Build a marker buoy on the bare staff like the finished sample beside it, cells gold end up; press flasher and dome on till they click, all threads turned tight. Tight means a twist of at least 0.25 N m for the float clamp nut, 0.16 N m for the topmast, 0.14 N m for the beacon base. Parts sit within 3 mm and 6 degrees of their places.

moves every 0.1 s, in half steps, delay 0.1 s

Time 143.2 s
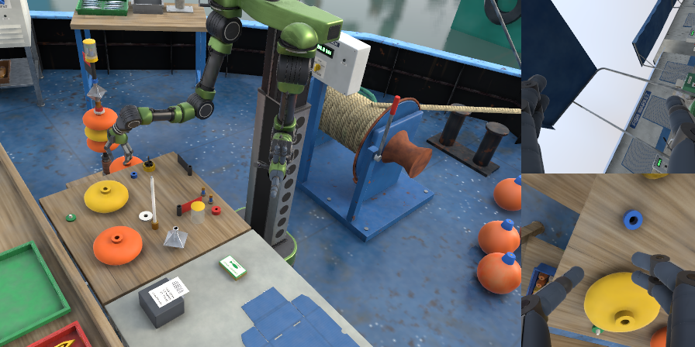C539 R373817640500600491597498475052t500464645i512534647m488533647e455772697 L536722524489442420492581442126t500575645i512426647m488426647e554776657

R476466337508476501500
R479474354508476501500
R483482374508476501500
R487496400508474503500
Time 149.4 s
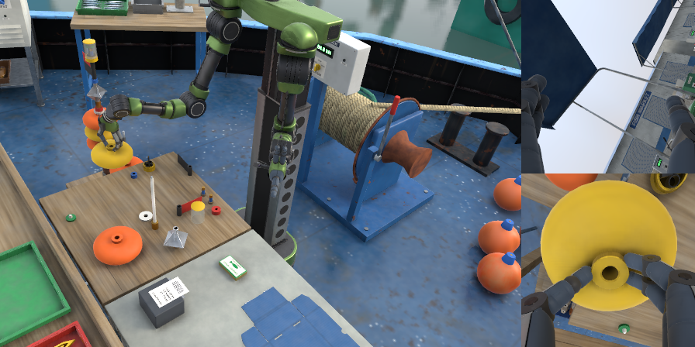C539 R365806659499600499592500461032t500476644i512525646m488526646e451771699 L536722524489442420492581442126t500575645i512426647m488426647e554776657

R501456669502512500500
R503464667502510500500
R504476663502510500500
R503492651502508500500
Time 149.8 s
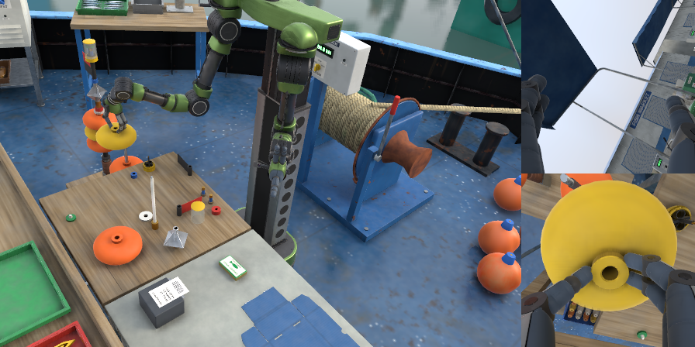C539 R364799687500600499589500454032t500476644i512525646m488526646e455775710 L536722524489441420492581442126t500575645i512426647m488426647e554776657

R500504633502508500500
R499514608
R499518584500504500500
R499514554
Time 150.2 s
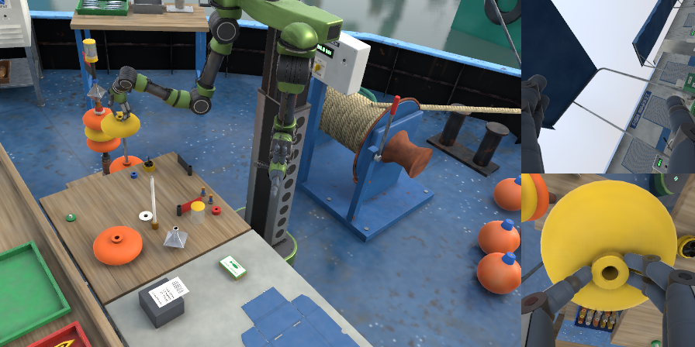C539 R364799706500600500587500451032t500476644i512525646m488526646e457775714 L536722524489441420492581442126t500575645i512426647m488426647e554776657

R501508530500502500500
hold
Rt500524491i500480493m500479493
hold
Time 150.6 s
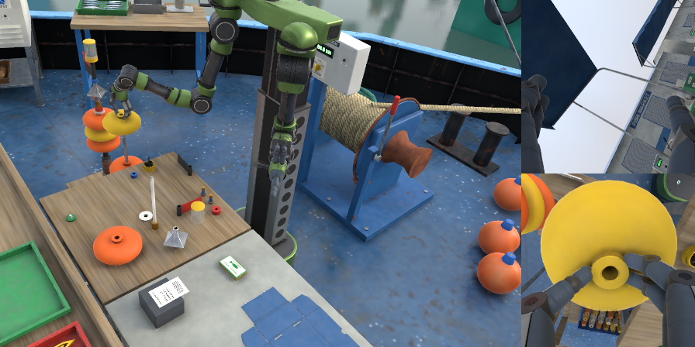C539 R363801713500600500586500450032t500476644i512525646m488526646e458776716 L536722524489442420492581442126t500575645i512426647m488426647e554776657

hold
hold
hold
R502496498
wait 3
R504506500
R506516503
R506526503
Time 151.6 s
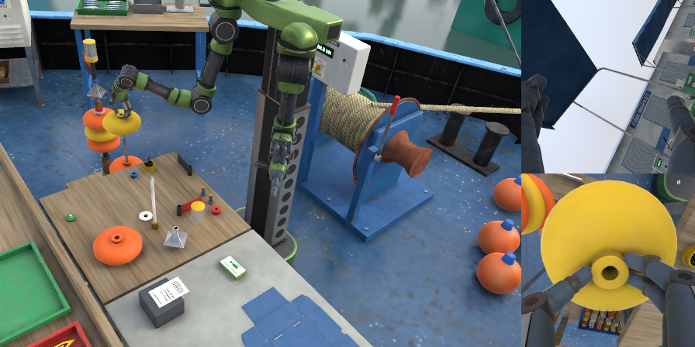C539 R363801712500600500586500450032t500476644i512525646m488526646e458776716 L536722524489442420492581442126t500575645i512426647m488426647e554776657

R506528503
R504530502
R504532500
R502538500
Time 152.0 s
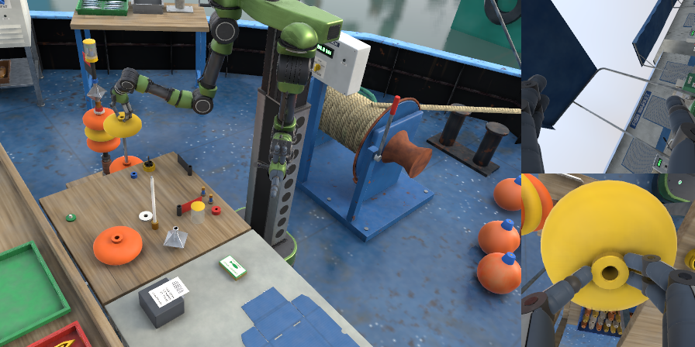C539 R364806713500600500586500450032t500476644i512525646m488526646e460776716 L536722524489442420492581442126t500575645i512426647m488426647e554776657

R502544500
R502550500
R502556500498500500500
R502564500496500502500
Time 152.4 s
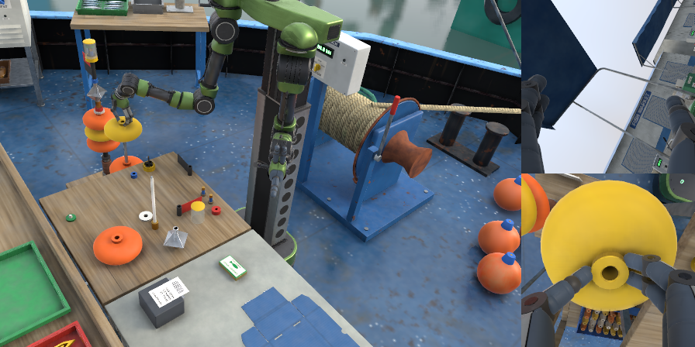C539 R364812713500600500586500450032t500476644i512525646m488526646e462777717 L536722524489442420492581442126t500575645i512426647m488426647e554776657

R502576502492500503500
R504586504475500508500
R505592508455498514500
R507594511438498521500
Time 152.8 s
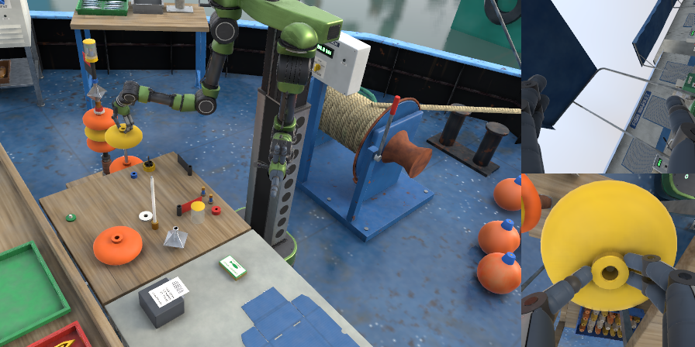C539 R363824712499600495587498450032t500476644i512525646m488526646e464777717 L536722524489442420492581442126t500575645i512426647m488426647e554776657

R507596511434500524500
R505598510444502521500
R503598508461502515500
R501586506477502508500
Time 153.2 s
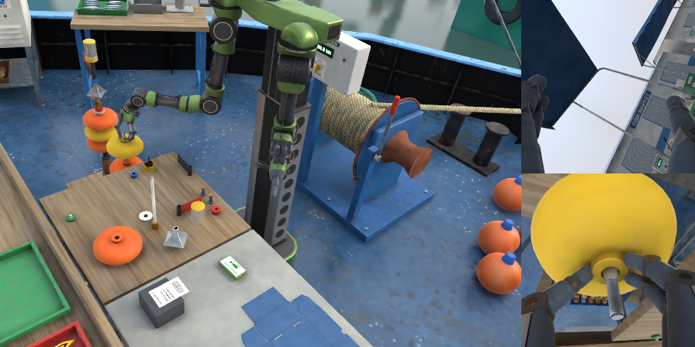C539 R364838713490593465588491452031t500476644i512525646m488524646e471778720 L536722524489441420492581442126t500575645i512426647m488426647e554776657

R502574502i500478492m500484494
R502554502
R502538502
R504520502500500502500
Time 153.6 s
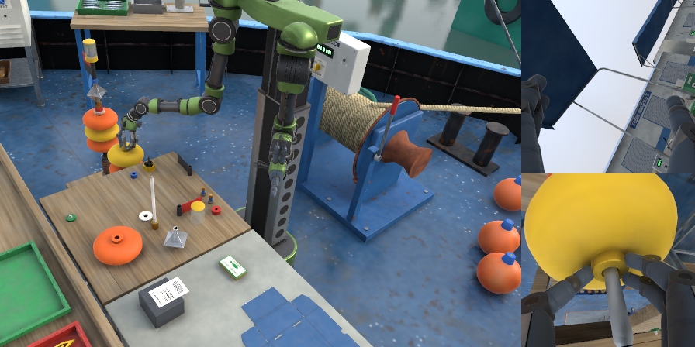C539 R364852713487589456587489453030t500476644i512525646m488522646e469778721 L536722524489442420492581442126t500575645i512426647m488426647e554776657

R504510500
hold
hold
hold
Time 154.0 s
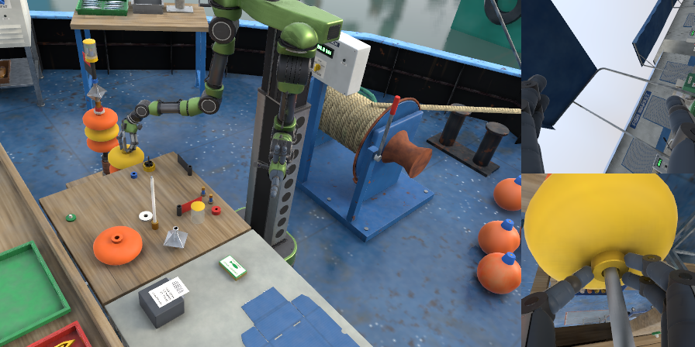C539 R364854713486589456588490453030t500476644i512525646m488522646e469778721 L536722524489442420492581442126t500575645i512426647m488426647e554776657

hold
Rt500518494i500483494m500488496
Rt500506499i500494499m500496499
Rt500499500i500501500m500501500
Rt500498500i500502500m500502500
Rt500497500i500503500m500504500
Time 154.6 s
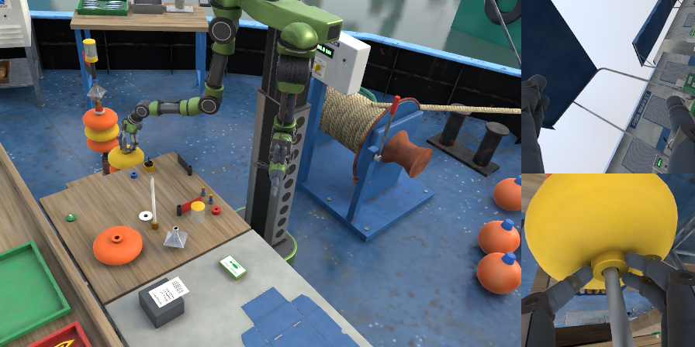C539 R364854713486589456588490453033t500475645i512527647m488523646e469778721 L536722524489442420492581442126t500575645i512426647m488426647e554776657

Rt500496500i500503500m500505500
Rt500492500i500506500m500509500
Rm500508501
Rt500495501
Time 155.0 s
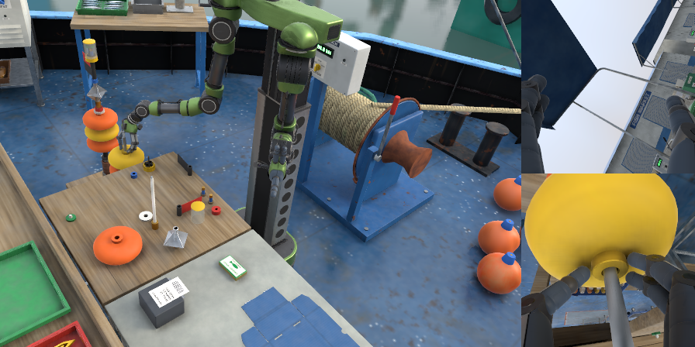C539 R364854713486589456588490453042t500470645i512530647m488528646e469778721 L536722524489442420492581442126t500575645i512426647m488426647e554776657

hold
R502498502
R505490508t500499500m500501500
R511480517
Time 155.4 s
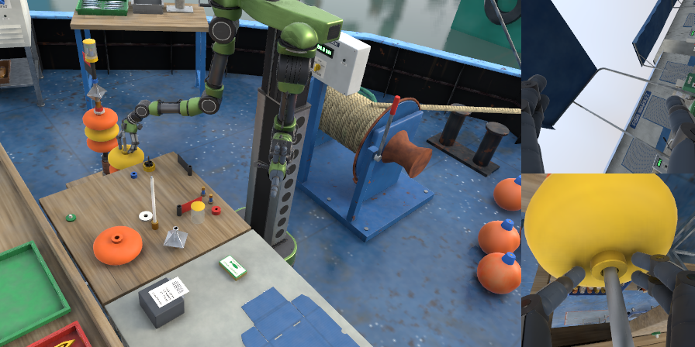C539 R364854713486589456588490453051t500466646i512534646m488533647e469778721 L536722524489442420492581442126t500575645i512426647m488426647e554776657

R514472521
R516466525
R516466525
R516464525
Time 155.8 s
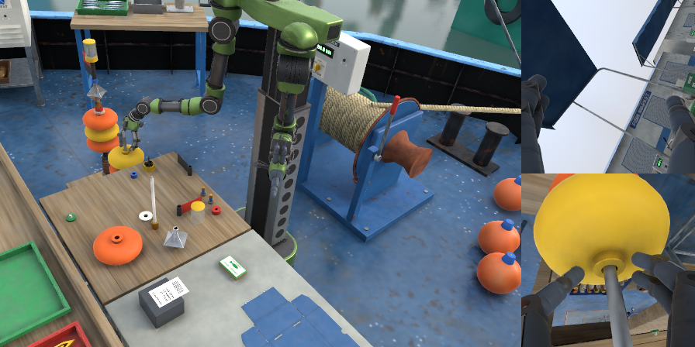C539 R366850717486589456588490453052t500465645i512534646m488534647e472778721 L536722524489442420492581442126t500575645i512426647m488426647e554776657

R516466525
R516464527
R518462526502502498500
R518452524504506498500
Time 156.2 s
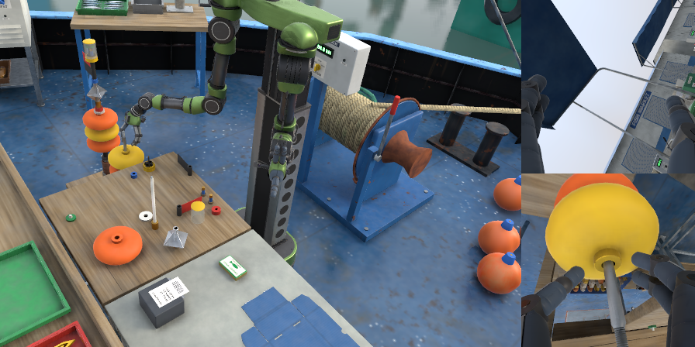C539 R368845721486589456588490453052t500465645i512534646m488534647e475778721 L536722524489442420492581442126t500575645i512426647m488426647e554776657

R523432516508512497500
R524408504512518497500
R525384488514522495500
R525372472516526495500
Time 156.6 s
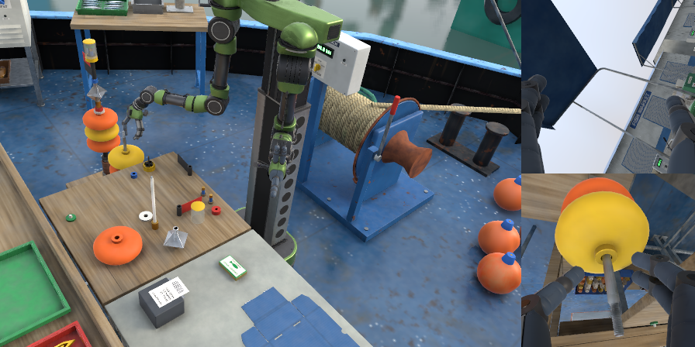C539 R370836723485590460585491448052t500465645i512534646m488534647e478779720 L536722524489441420492581442126t500575645i512426647m488426647e554776657

R520380454517526493500
R514398435515526493500
R504426412515524493500
R496452389515524491500
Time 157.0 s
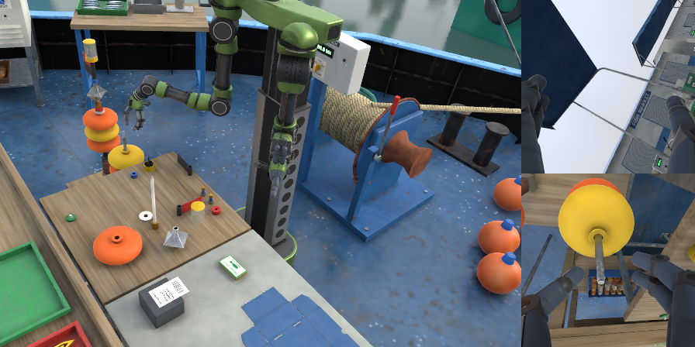C539 R373818717483594470577494437052t500465645i512534646m488534647e481779719 L536722524489442420492581442126t500575645i512426647m488426647e554776657

R484474364515522489500
R475488345517522487500
R467496332517520487500
R461500326517518485500
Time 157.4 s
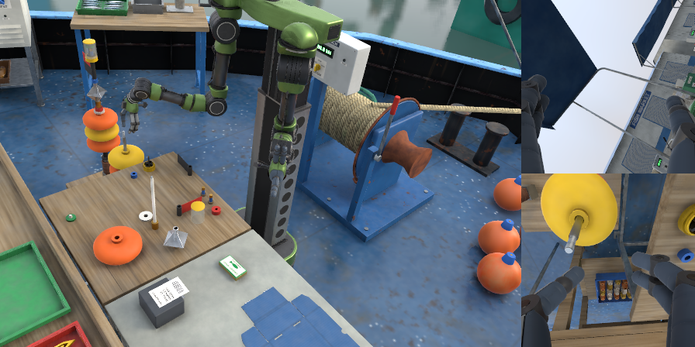C539 R372813699485597480568496427052t500465645i512534646m488534647e473778718 L536722524489442420492581442126t500575645i512426647m488426647e554776657

R459502324515516485500
R459504326513516485500
R461502328513516485500
R464502334513518487500
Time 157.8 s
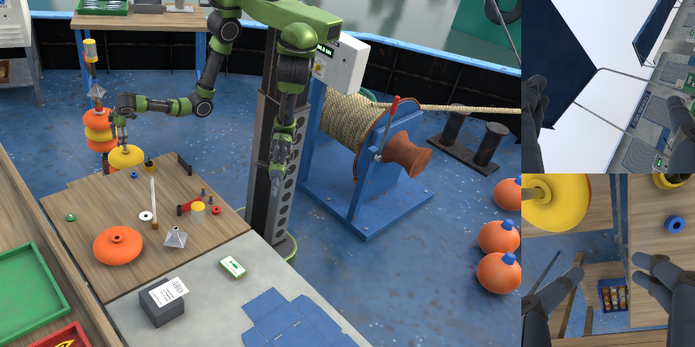C539 R366814673491599490561498421052t500465645i512534646m488534647e456774705 L536722524489442420492581442126t500575645i512426647m488426647e554776657

R471500347511516489500
R478498364509516491500
R486498388507514493500
R492496413505512494500
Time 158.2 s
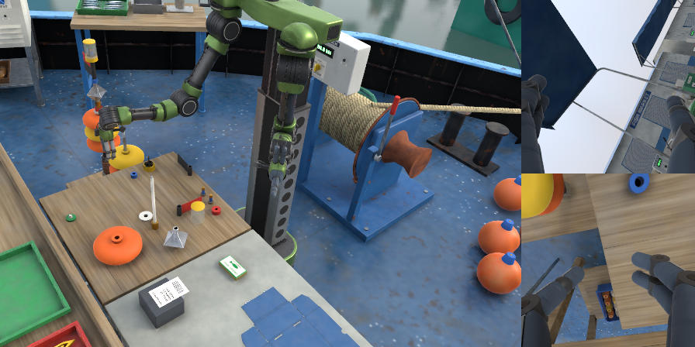C539 R361814648497600498553500416052t500465645i512534646m488534647e440763688 L536722524489442420492581442126t500575645i512426647m488426647e554776657

R497496444
hold
hold
hold
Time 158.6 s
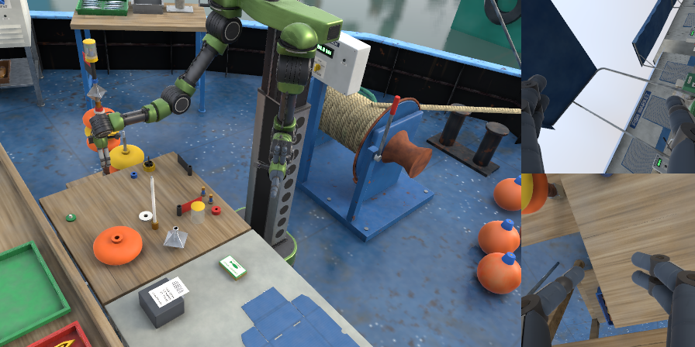C539 R360814637499600500549500413052t500465645i512534646m488534647e434755678 L536722524489442420492581442126t500575645i512426647m488426647e554776658

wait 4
R500500502
hold
hold
hold
B500500501
B503502508
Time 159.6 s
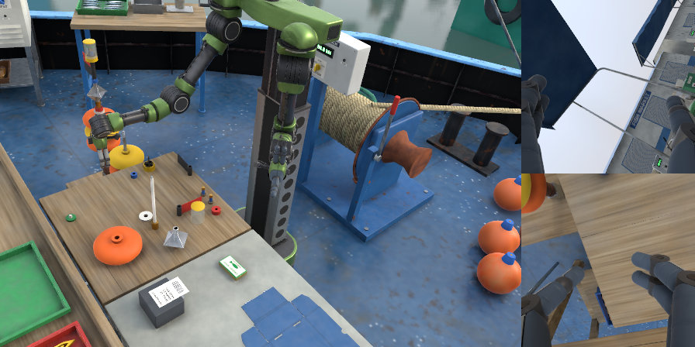C539 R360814637500600500549500413052t500465645i512534646m488534647e434755678 L536722524489442420492581442126t500575645i512426647m488426647e554776658

R502498502 B509506522
B515510539
B520514553
B524517564
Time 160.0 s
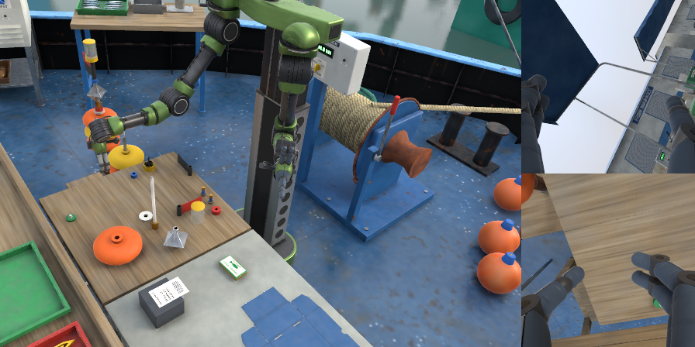C539 R362814624500600499554500416052t500465645i512534646m488534647e433755669 L544721523494441419496581441126t500575645i512426647m488426647e554776655

B526519571
B527520573
B526520571
B523518565
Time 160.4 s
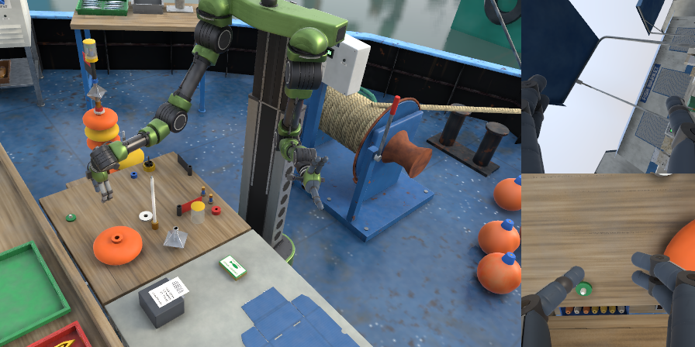C539 R377815572500600500571500430052t500465645i512534646m488534647e438755629 L578722513512442420509581442126t500575645i512426647m488426647e559776646

B519514556
B515511543
B510507527
B504503511
